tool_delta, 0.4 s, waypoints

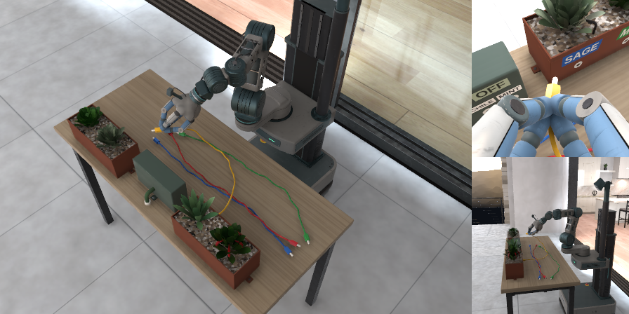R -263 1243 1133, -72 67 -19, 27 52 81, 0, tips 0 -7 159, 11 0 160, 0 12 158, -13 0 158. Camera 1415, -1 78 62, 100 1 0

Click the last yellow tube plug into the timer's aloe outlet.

R385484480519487481499t500512493i482500490m500485492r515500492
